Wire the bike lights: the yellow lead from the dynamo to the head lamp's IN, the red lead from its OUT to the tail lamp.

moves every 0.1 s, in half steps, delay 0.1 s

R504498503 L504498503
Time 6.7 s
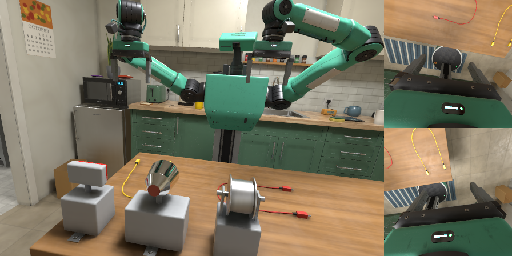C515 R446505424500600500401500516110e414468509 L562499413500600501401500516110e652458433

B502496497
B508486490
B515473482
R488504499 B522462474
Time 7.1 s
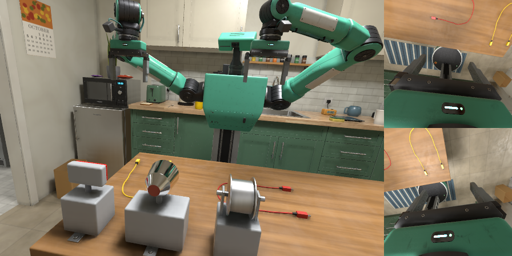C515 R438504425499600500402499519110e407468511 L554498411499600500402499519110e642458429

B526454469
B527451466
B526452467
B523459471
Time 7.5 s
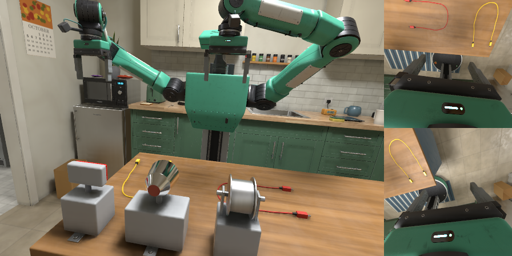C515 R406505429500600500404500527110e389468517 L521499405500600501404500527110e617458417

B518467477
B511480486
hold
L512498501
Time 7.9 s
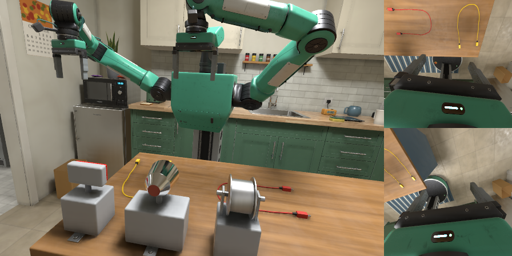C515 R387505434501600500406501533110e372468524 L500499403500600501405500533110e594458408

hold
hold
hold
hold
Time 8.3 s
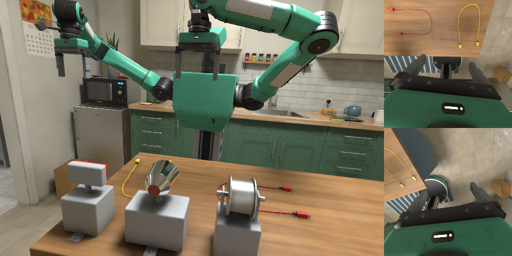C515 R389505434500600500406500533110e372468524 L502499403500600501405500533110e594458408

hold
hold
hold
hold
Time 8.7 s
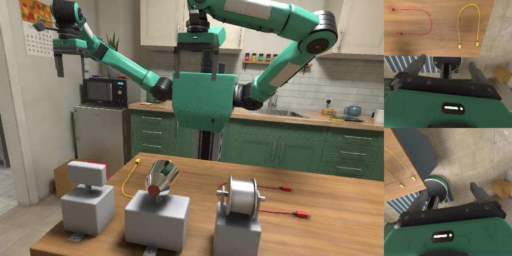C515 R389505434500600500406500533110e372468524 L501499403500600501405500533110e593458408

hold
hold
hold
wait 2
L501504502498492501460
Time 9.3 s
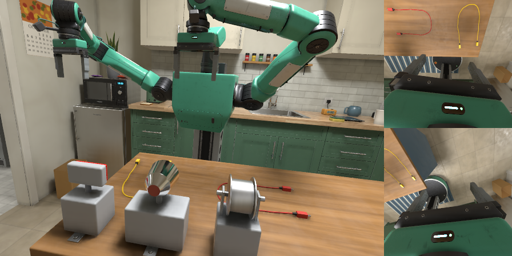C515 R388505434500600500406500533110e372468524 L501499403500600501405500533110e593458408

L499514503498480501460
L496526506496462500460
L493536508494448501460
L491540509492440502472e491484509
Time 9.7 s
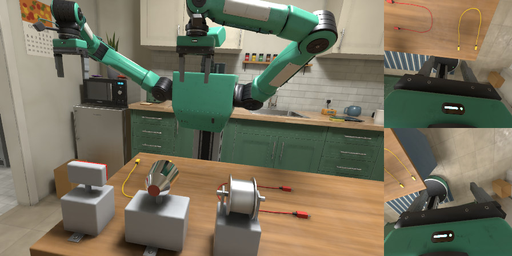C515 R388505434500600500406500533110e372468524 L500503404500600498401500512049e593457409

L493542508492436502500e486480513
L493542508491436500500e479482512
L493544508492436497500e471484509
L493544508492436497500e467482509
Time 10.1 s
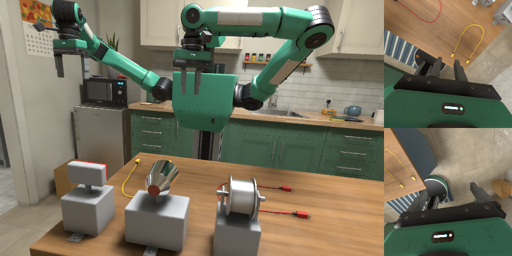C515 R388505434500600500406500533110e372468524 L498512405502600493404500471031e590454411

L492542511492436497500e462484509
L494542510494436496500e458486509
L494542512496436495500e456488510
L494544512495436494500
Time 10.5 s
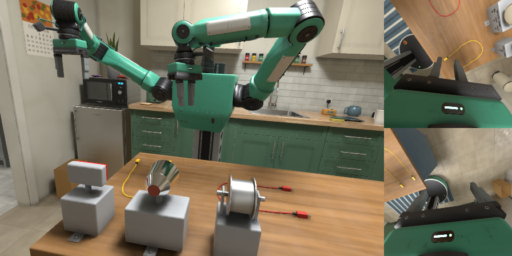C515 R388505434500600500406500533110e372468524 L495522407510599491430500429031e582450414

L494544512495436494500
L492542511497436493500
L493542512497436493500e450498506
L493544514498436492500e452500505
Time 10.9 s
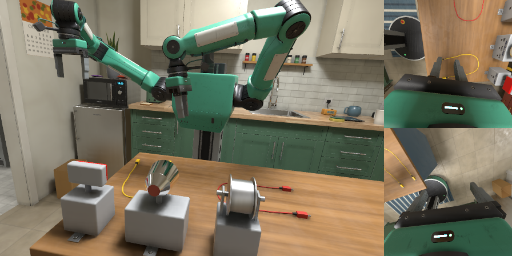C515 R388505434500600500406500533110e372468524 L493532409519598495471501404031e572448415

L493542514499436494500e454506502
L491542513499436494500e459512498
L492542515501436493500e460516495
L491542513504438494500e463518493
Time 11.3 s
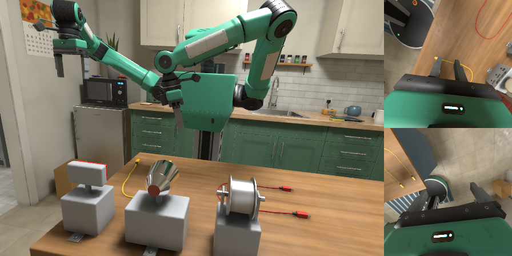C515 R388505434500600500406500533110e372468524 L491542412525597505520500402031e562449416

L491542513504438494500
L488544517504436494500
L488542517505436496500e487534477
L487542515506436495500e498542468
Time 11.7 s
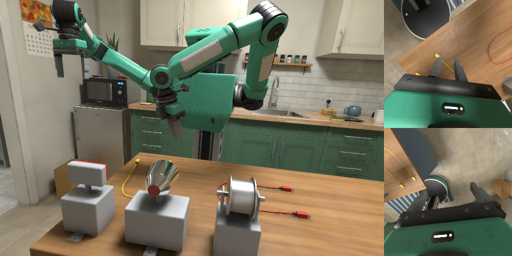C515 R388505434500600500406500533110e372468524 L488551415525595520564500423031e556452415

L486544513507436497500e501540469
L486544513507436497500e510546466
L487542515505438497500e514542469
L488536512506446499500e508528480
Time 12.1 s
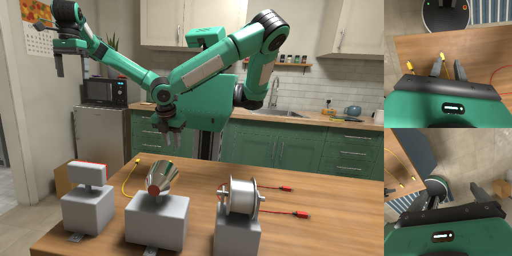C515 R388505434500600500406500533110e372468524 L484563418513592537595500468031e557463407

L489526510504456500500e504516489
L493518508504470500500e506518488
L495510504503482501500e507518488
hold
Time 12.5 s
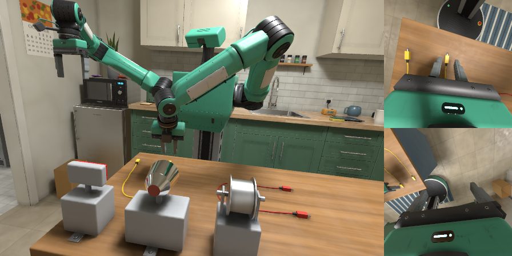C515 R388505434500600500406500533110e372468524 L482568420502591542600500496031e559466405

L503500501500498500500
hold
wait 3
L504498503
hold
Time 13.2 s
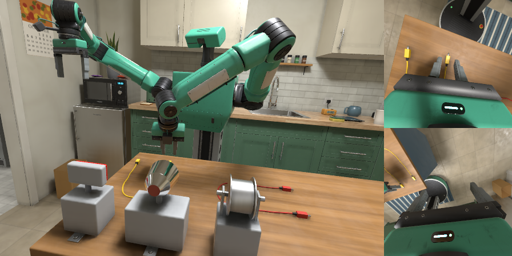C515 R388505434500600500406500533110e372468524 L482569420501591542600500499031e559466404

L504498503
hold
hold
L503498501
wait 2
L503508501
L504520503500502500500
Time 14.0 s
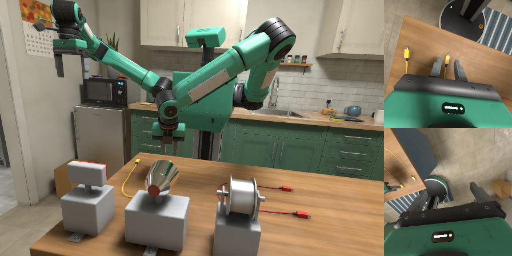C515 R388505434500600500406500533110e372468524 L482569420501591542600500499031e559466404

L504534503
L503542501498502501500
L503538501
L503526501e499532485
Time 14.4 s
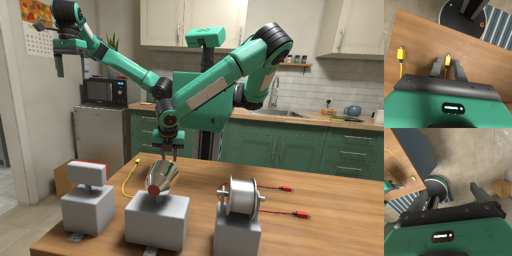C515 R388505434500600500406500533110e372468524 L482578421501591542600500497031e556471403

L503514501e507530483
L503506501501500502500e507524488
Le504512494
hold
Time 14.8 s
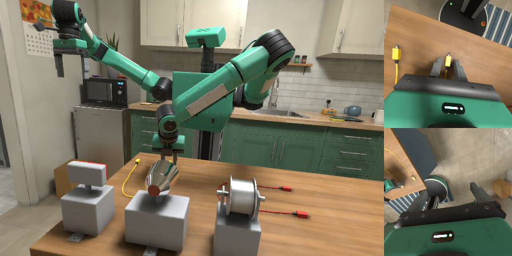C515 R388505434500600500406500533110e372468524 L482580420501591542600501497031e558475400

hold
L503500501500500500469
hold
hold
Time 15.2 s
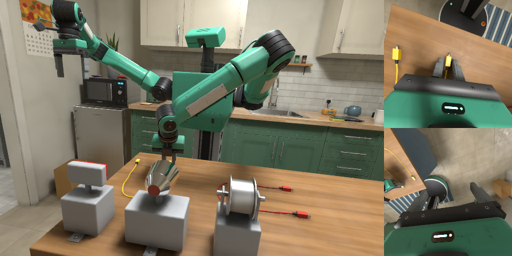C515 R388505434500600500406500533110e372468524 L482580420501591542600500497012e558475400

hold
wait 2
L504488503
L503478501500502500500
L507468497500508500500
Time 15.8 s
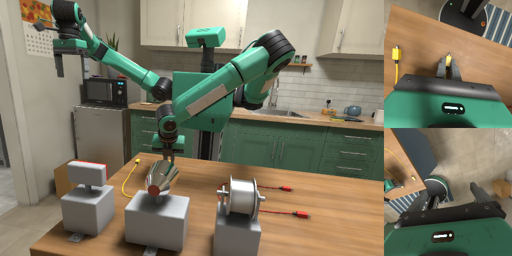C515 R388505434500600500406500533110e372468524 L482578421501591542600501497012e559474401

L513462489500516500500
L524466475500534500500
L534478464500552500500
L538488460500560500500
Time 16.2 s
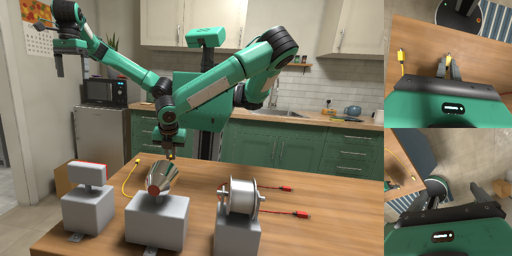C515 R388505434500600500406500533110e372468524 L485572418507591541598501483012e561473401

L539488457500564500500
L540488454499564498500
L540490454499564498500e496502500
L540490454500564500500e498500501
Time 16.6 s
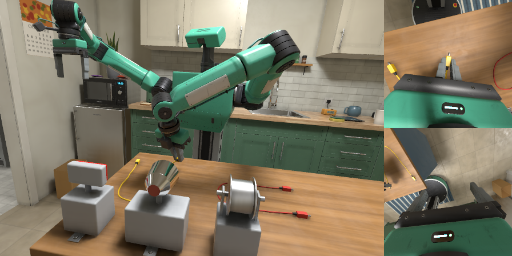C515 R388505434500600500406500533110e372468524 L493570408525591534580501440012e561475399

L539490452500564500500e500500500
L538490451500562500500
L537490451498562501500
L537492451497564499500
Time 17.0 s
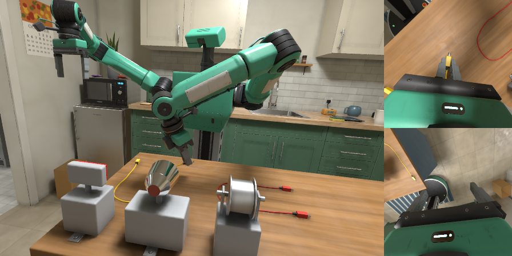C515 R388505434500600500406500533110e372468524 L501568397538591519543501410012e563474400

L535492452499566498500
L534492450500564500500e522494500
L534494450500564500500e529492500
L532496451500564500500e533494500
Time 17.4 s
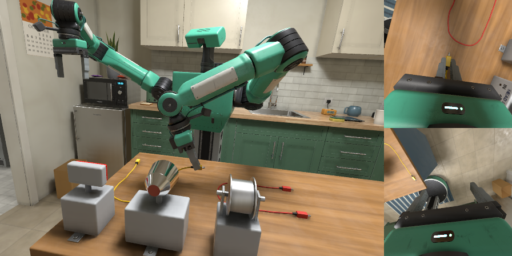C515 R388505434500600500406500533110e372468524 L509566384542591495488500401012e570472400

L532498451500562500500
L532498451500564500500
L529498453498564501500
L529498455498564501500e562514495
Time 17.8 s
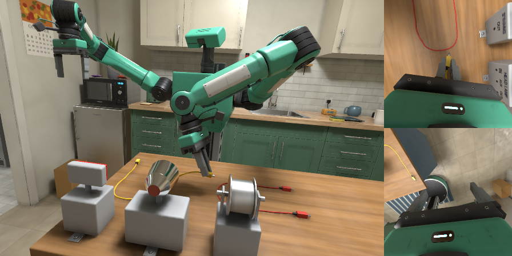C515 R388505434500600500406500533110e372468524 L516566374535591476443500418012e580472399

L529498455500564500500e574528491
L529500453500562500500
L529502453500562500500
L528502456500564500500
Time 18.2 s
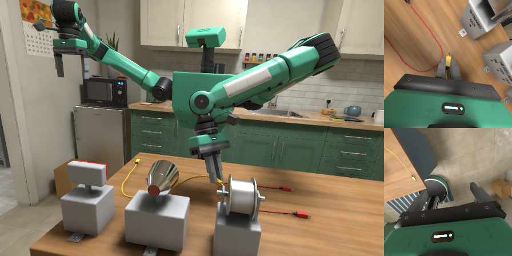C515 R389505434500600500406500533110e372468524 L522566363520591463412500453012e596476399

L524500457498562501500e579540502
L520504459498556501500e570546502
L517512461500550500500e548534504
L508516465500540500500e527524500
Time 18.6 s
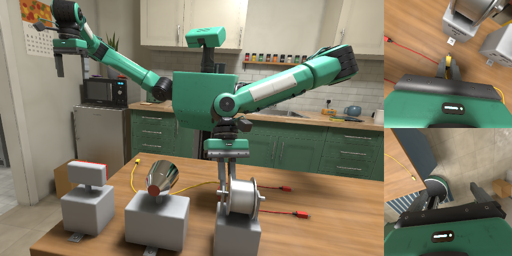C515 R389505434500600500406500533110e372468524 L526568353502591458400500496012e611484400

L501516469498530501500e512522497
L499514479498520501500e503516496
L498510487500510500500
L500504496500504500500
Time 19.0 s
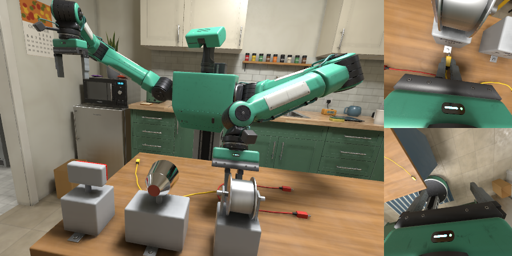C515 R388505434500600500406500533110e372468524 L527571348493590458401500516012e613486400

hold
hold
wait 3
L499498503
hold
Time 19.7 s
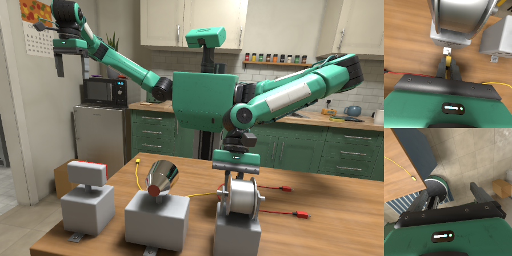C515 R389505434500600500406500533110e372468524 L526572347493590458401500517012e612487400

L501498502
hold
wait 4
L505498491
L509498482
